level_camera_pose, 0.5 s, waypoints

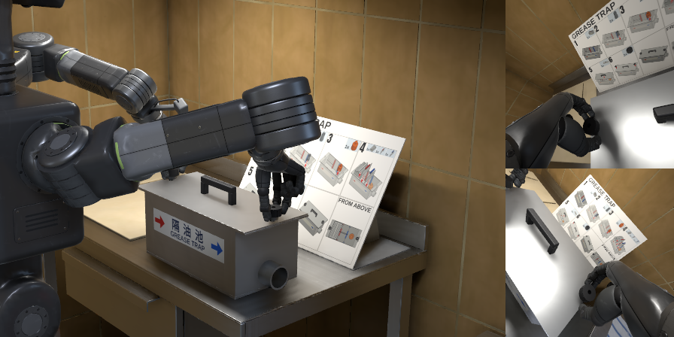R 45 547 1528, 0 100 -1, 48 1 88, 36, tips 15 21 124, 24 72 125, 6 72 125, -10 41 64, -22 40 58. L -174 545 1784, 1 100 0, -48 0 -88, 36, tips 15 -21 125, 23 -72 125, 6 -72 125, -10 -39 65, -21 -40 59. Base. Camera 723, 0 29 96, 100 -1 0
R511637632500600499548501588036t500500500i500500500m500500500r500500500l500500500 L457636696501600500452500412036t500500500i500500500m500500500r500500500l500500500 B500500500

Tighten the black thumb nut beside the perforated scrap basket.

R512637632500600500508500600027t500504500i500496500m500495500r500499502l501499501 L457637696500600500492500400024t500493500i500506500m500506500r500499501
